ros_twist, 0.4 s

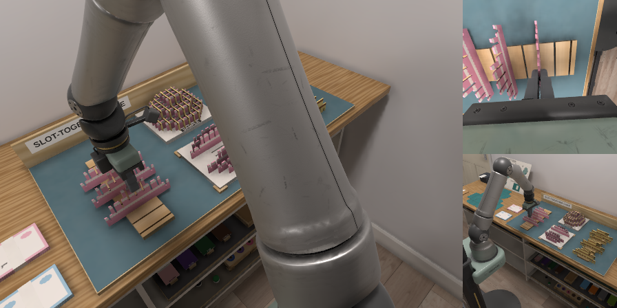R 507 44 96, 0 0 -100, -100 -2 0, 2. Base. Camera -3 138 600, 59 -42 -69, -64 -77 -8

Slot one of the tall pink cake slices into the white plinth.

twist: {linear: {x: -0.001, y: -0.001, z: 0.062}, angular: {x: 0.00, y: 0.00, z: 0.00}}
gripper: {position: 0.000}
cmd_vel: {linear: {x: 0.000, y: 0.000}, angular: {z: 0.000}}
